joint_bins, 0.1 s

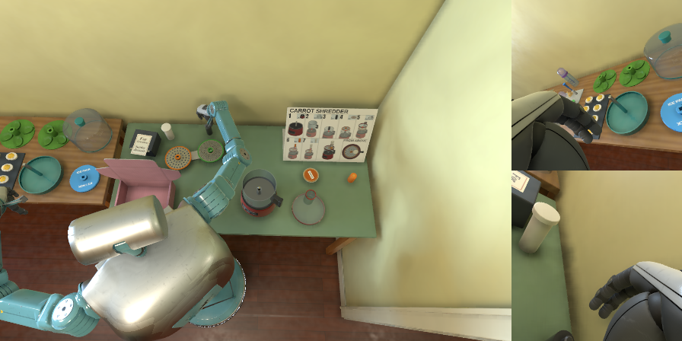R joints 28 44 -2 57 58 -56 -30, 513 -546 119, 1 0 -100, 100 7 1, 50, tips 15 14 124, 22 79 125, 4 80 125. L joints 69 41 -41 104 50 -98 39, 536 250 402, 0 1 -100, -100 1 0, 66, tips 15 -6 124, 21 -87 125, 4 -87 125. Torso joints 439. Base. Camera -285 -134 1468, 29 -28 -92, -69 -73 0

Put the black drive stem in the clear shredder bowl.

128 128 128 127 128 128 127 134 128 128 128 128 128 128 128 128 128 128 128 128 128 128 128 128 175 128 128 128 128 128 128 128 128 128 128 128 128 128
